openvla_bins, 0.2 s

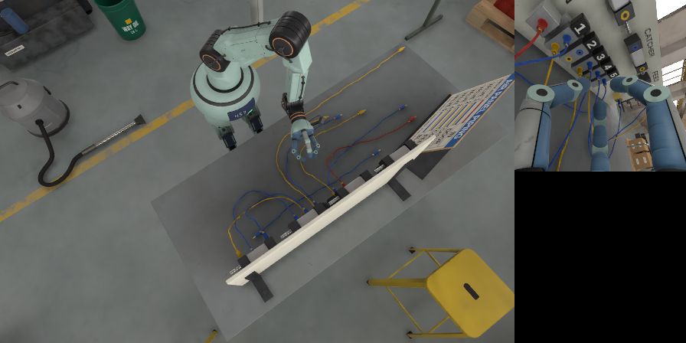R 197 -58 1159, 21 93 -31, -88 4 -48, 29, tips 0 -22 147, 20 11 147, -20 11 147. Base. Camera 2083, -8 -36 -93

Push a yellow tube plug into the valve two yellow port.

132 99 137 131 138 154 51 128 128 128 128 128 128 128 128 128 128 128 128
